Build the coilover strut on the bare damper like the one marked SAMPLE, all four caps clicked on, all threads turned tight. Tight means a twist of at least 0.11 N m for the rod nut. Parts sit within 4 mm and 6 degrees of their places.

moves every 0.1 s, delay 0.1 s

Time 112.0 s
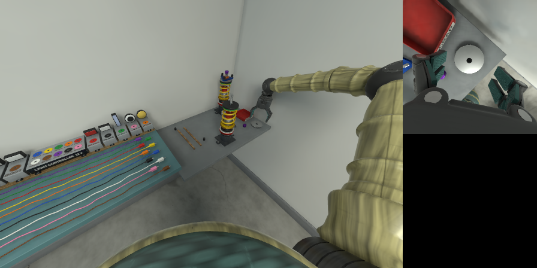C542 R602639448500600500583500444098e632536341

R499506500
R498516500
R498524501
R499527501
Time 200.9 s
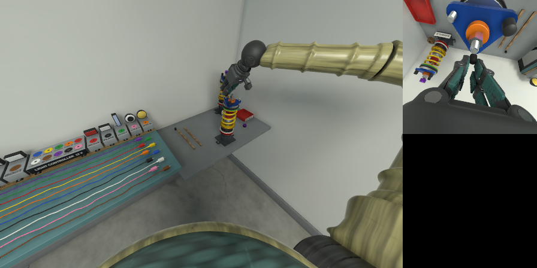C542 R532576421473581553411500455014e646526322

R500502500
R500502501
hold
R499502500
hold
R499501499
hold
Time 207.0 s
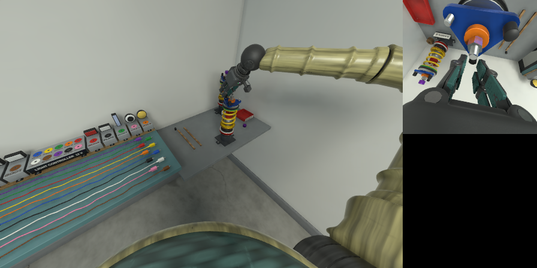C542 R532578421473580553411500455024e646528322

R497493499493500496500
R495499501488500493500
R494502500483500491500
R493503499480500490500
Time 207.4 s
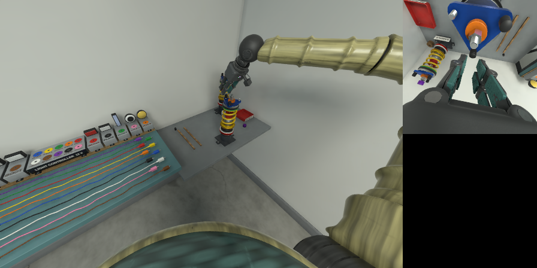C542 R531574421477587545411500455024e641523325

R493503499479501489500
R493503499479501489500
R493503499480500490500
R495504499485500492500
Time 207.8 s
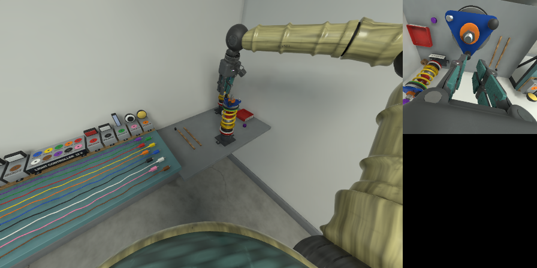C542 R529575420490598519411500455024e625516335

R497506499492500495500
R499507499496500498500
R500508500
R500512500
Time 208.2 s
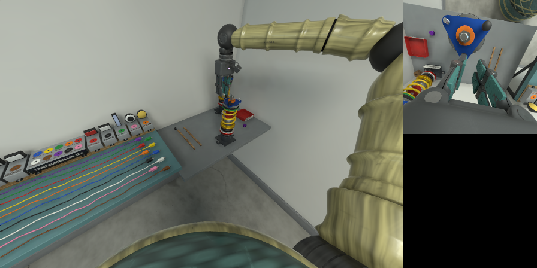C542 R527577420500600501411500454024e617515340

R500515500
R500516500
R500516500
hold
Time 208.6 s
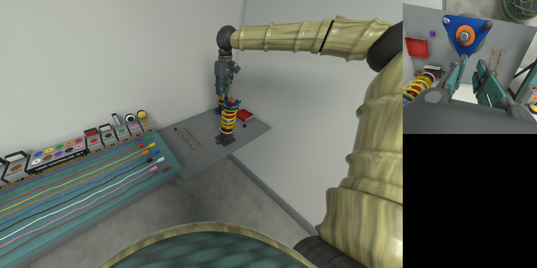C542 R527578421501600500411501454024e616515341

hold
R500506499
R501499500
R505496502
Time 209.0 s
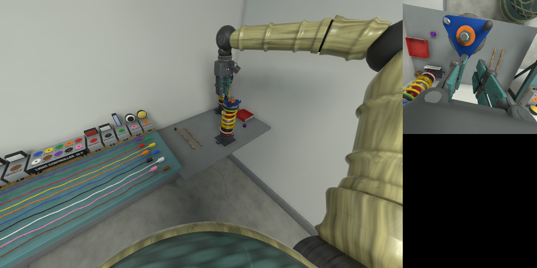C542 R527578420502600500411501454023e616514341

R510495504
R509499504
R506505503
R503510502
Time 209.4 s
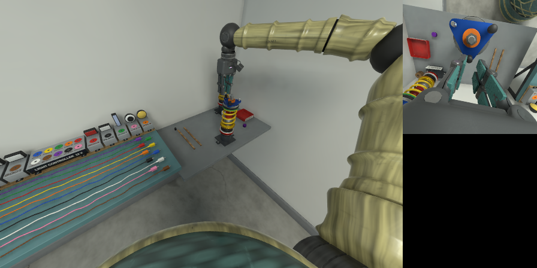C542 R530577422500600500411500454024e618515340

R501511501
R500507500
hold
hold
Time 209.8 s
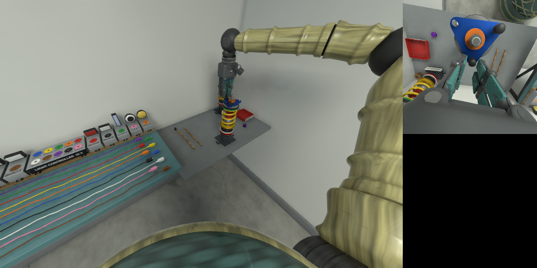C542 R531581422500600500411500455024e619517340

R499500499500500500476
hold
hold
hold
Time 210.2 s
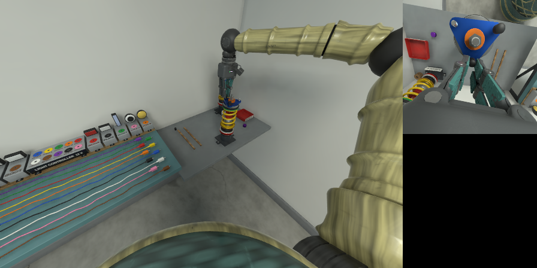C542 R531581422500600500411499455014e619517340

R500499500
R500497501
R500495501
hold
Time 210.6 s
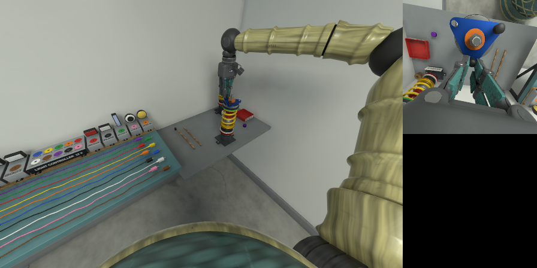C542 R531580422499600500411499455014e619517340

hold
hold
R500496499500500499510
R500496499500500499509
hold
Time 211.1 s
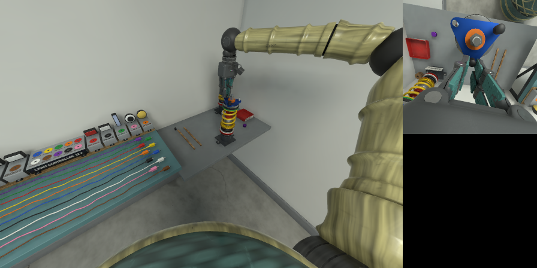C542 R531580422500600500411500455020e619517340

R499500500
R499495500
R499482500
R494477500501503500500
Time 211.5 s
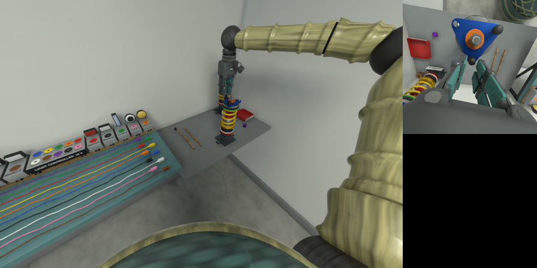C542 R531579422500600500411500455023e618516340

R487484501502508501500
R477500503502515501500
R467518505503521501500
R459529506505525501500
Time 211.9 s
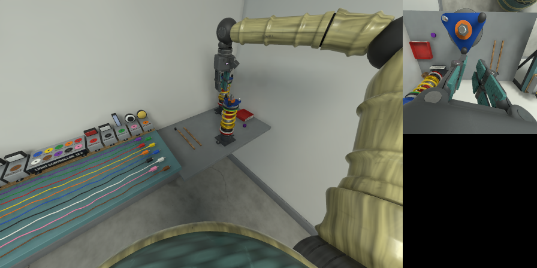C542 R524574423499600503404500470023e614512341

R454533506506528501500
R454534506506529501500
R455534506506529500500e455492515
R460531505505526500500e456492512
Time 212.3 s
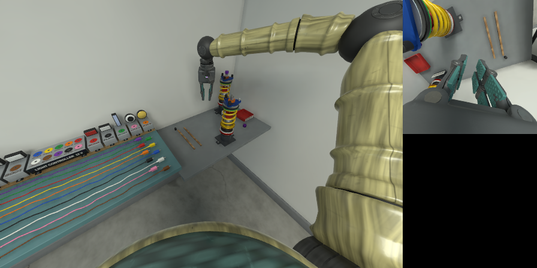C542 R504589426502599510401501513023e599510347

R468523504504520500500
R478516503503514500500
R486511502502509500500
R486511502502509500500
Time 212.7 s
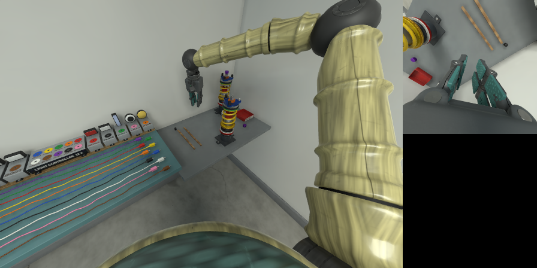C542 R492598428507599514408501540023e582508352

R479515502503513499500
R469522504503519498500
R460529505504525498500
R455534505504529497500
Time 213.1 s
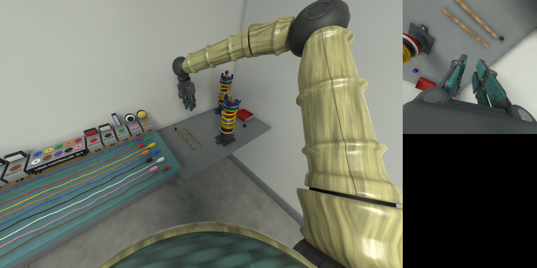C542 R481606430512598515421501561023e569509355

R453536505504530496500e426516510
R454535506504529496500e428521507
R457533505504527496500e434527506
R466530504503522497500e448529505
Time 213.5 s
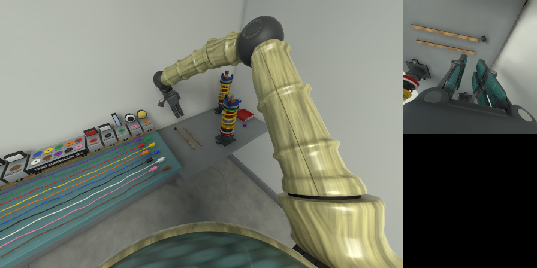C542 R461622432525596512455501590023e539516360

R477528504502514498500e465525504
R488523503501507499500e481520504
R495518502e492513503
R499512501e498507502
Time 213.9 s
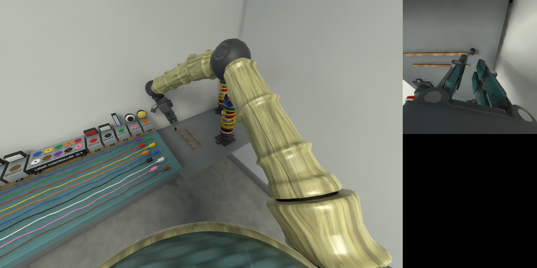C542 R452633434530595508474500596023e522528362

Re500502501
hold
hold
hold
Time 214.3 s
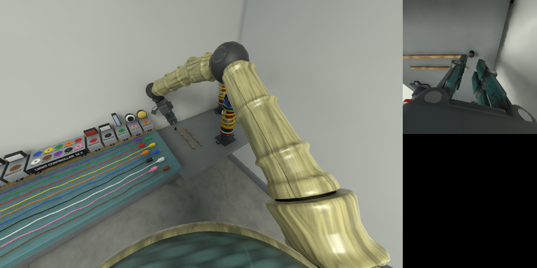C542 R452636434530595508473500596023e521530363

R500500500
hold
R500500500
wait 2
R504511501
R508522502
R508528502
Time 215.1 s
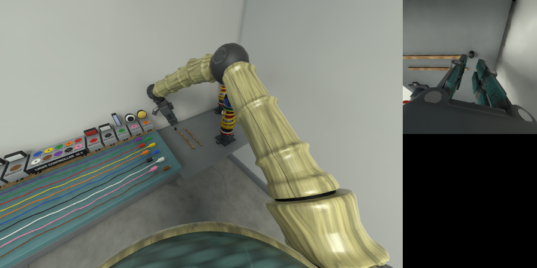C542 R453639434530595508473500596023e521530363

R505527502
R502520500
R500512500
hold
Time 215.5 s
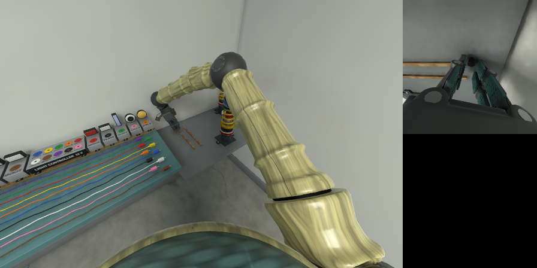C542 R455649435530595508473500596023e521536365

R500501500
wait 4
R499500500
hold
hold
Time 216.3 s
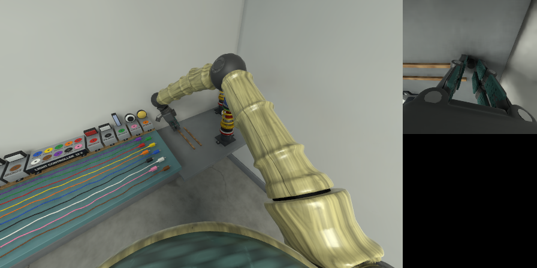C542 R455650435530595508473500596023e521537366

hold
R500499499500500500477
hold
hold
hold
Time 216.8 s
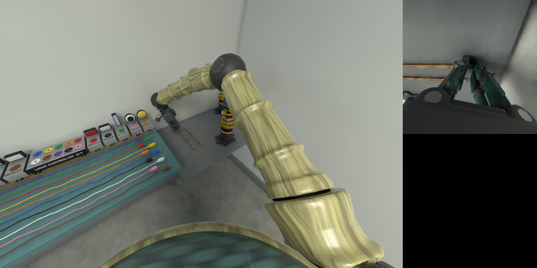C542 R455650435530595508473500596014e521537366

R500492500e499494498
R501479500e501485495
R507464498
R516454496
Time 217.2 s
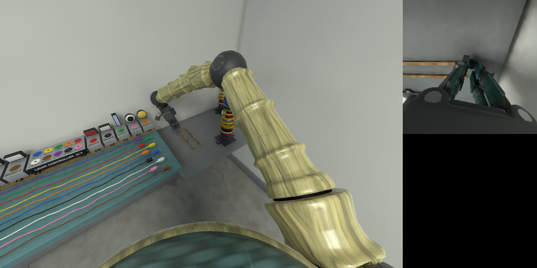C542 R455646435530595508473500596014e521534364

R524449494
R529447493
R532447492e533461485
R534448492e533463483
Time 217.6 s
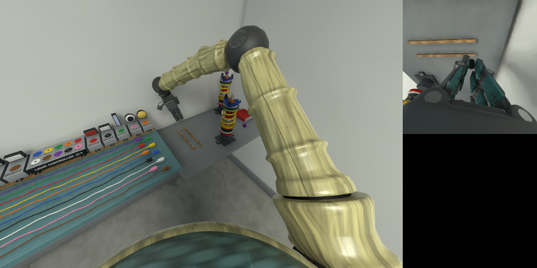C542 R465624433529595509473499596014e533519360

R536449491499500499500e535466483
R538451491e537469482
R540452491e539470480
R542455490e540473479
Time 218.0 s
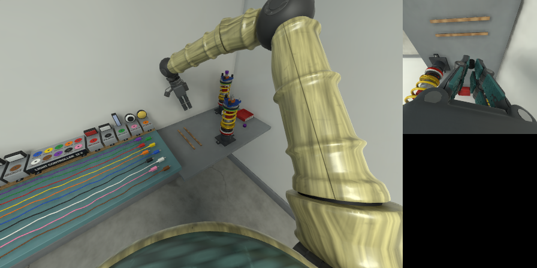C542 R478605429530595509472499596014e549503352

R542460490e538477479
R539466491
R531475493
R521484495
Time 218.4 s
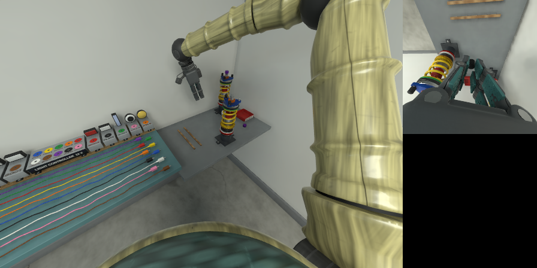C542 R496586425529595509472499596014e566492343

R521486495
R529482493
R540476490500499500500
R549473488
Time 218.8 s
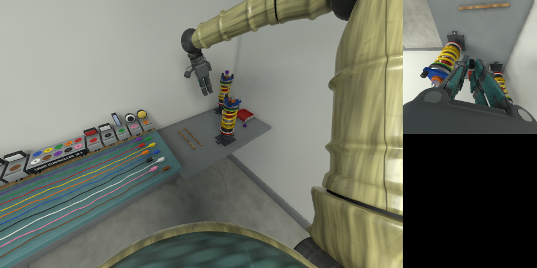C542 R509576422530595509472500596014e577488338

R555475487e545491473
R557481486e545494472
R556487486e545498474
R553493487
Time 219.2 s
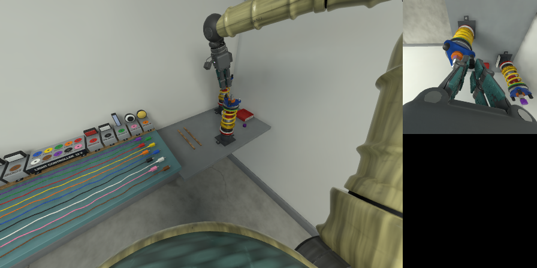C542 R532566416529595509471499596014e597485326

R541503491
R523517494
R508524498
R501522500
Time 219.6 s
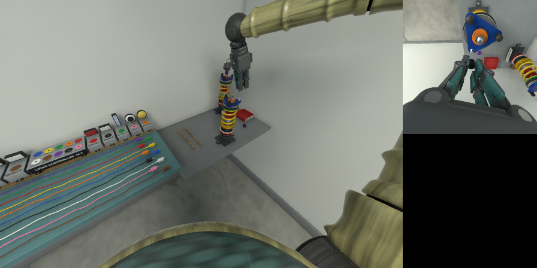C542 R550568412529595509471500596014e611487319

R500513500
hold
R499500499
hold
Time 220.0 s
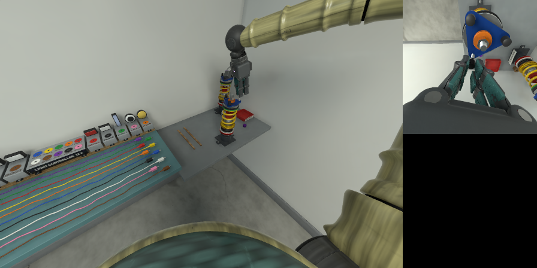C542 R551574412530595509472500596014e612489321

hold
hold
hold
R499499500
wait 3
R500501501
R499503501
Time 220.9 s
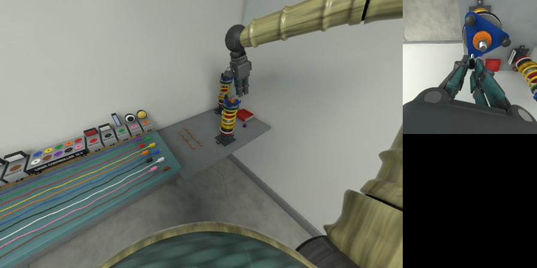C542 R550574412530595509471500596014e612489321

R499505501
R500506500
R500506500
R500505500
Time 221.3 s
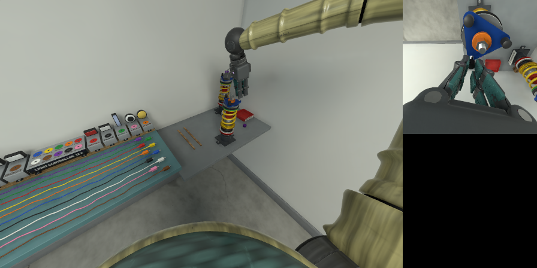C542 R551576412530595509471500596014e612490322

R499503500
R499501499
hold
hold
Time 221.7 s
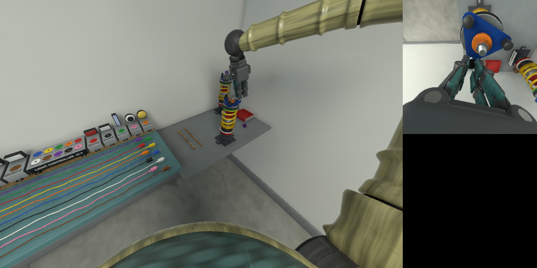C542 R550578412530595509471500596014e612490322

R500504500
R500507500
hold
hold
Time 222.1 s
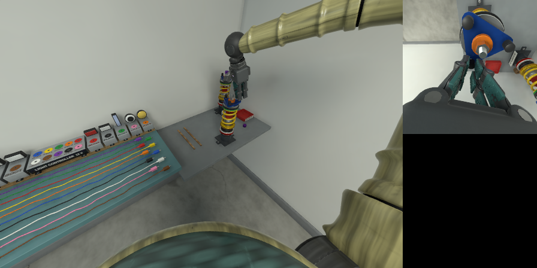C542 R551580412530595509472500596014e612491323

hold
R499500500500500500510
hold
hold
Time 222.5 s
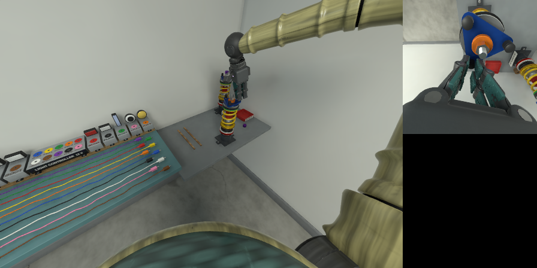C542 R550580412530595509472500596019e612491323

hold
R500495499
R500487499
R501486498499500503500
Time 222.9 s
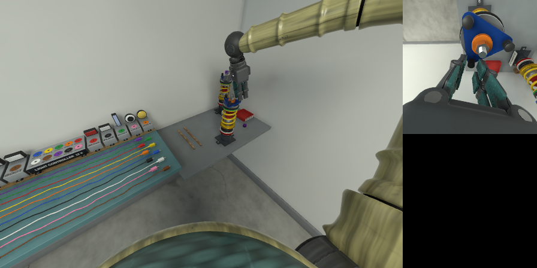C542 R551578412530595509471500596024e612491323

R502492497498500507500
R506499495496500513500
R509502493495500518500
R508504492495500517500
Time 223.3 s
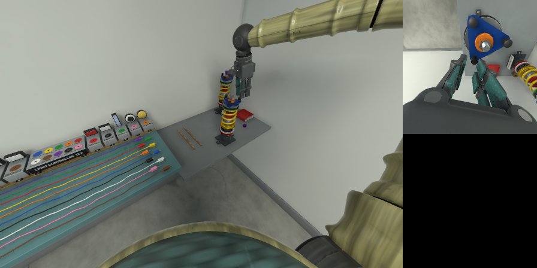C542 R552575411519598506471500596024e619494320

R505505494496500512500
R501507497498500506500
R500508499
R500510499
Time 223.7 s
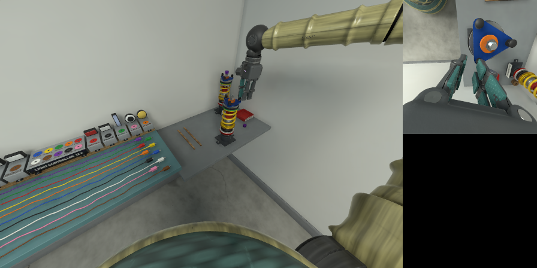C542 R554577409500600501472499596024e631502318

R499514500
R500515500
hold
hold
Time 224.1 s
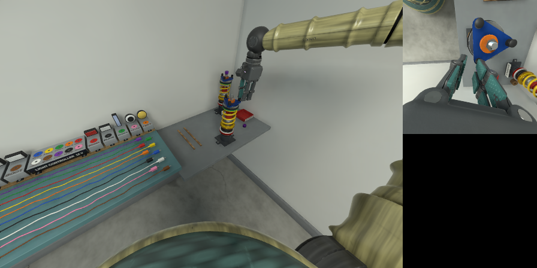C542 R554578409499600502472498596024e632503318

hold
R500505499
R499498500
R498495506
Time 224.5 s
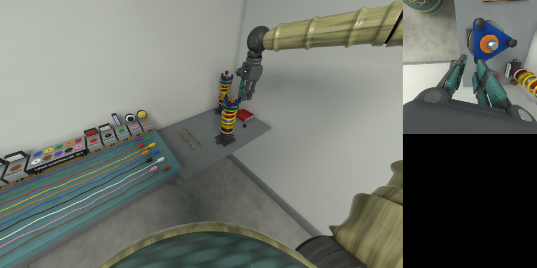C542 R554578409499600502472498596024e632503317

R496495510
R496501509
R497506507e493499506
R499509503e496500504
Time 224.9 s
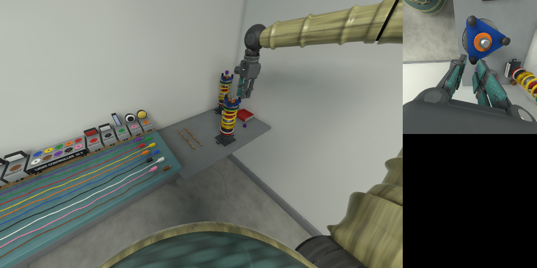C542 R553577412500600500472500596024e629502320

R499510500e499502503
R499507500e501502501
Re500501500
hold
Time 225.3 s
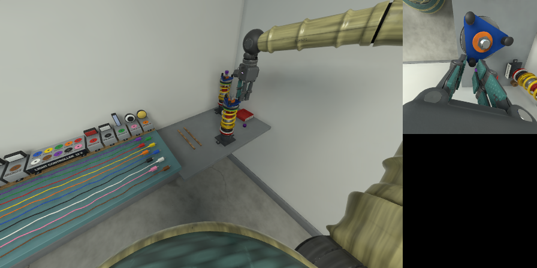C542 R553581413500600500472500596024e628502321

hold
R500499499500500500476
hold
hold
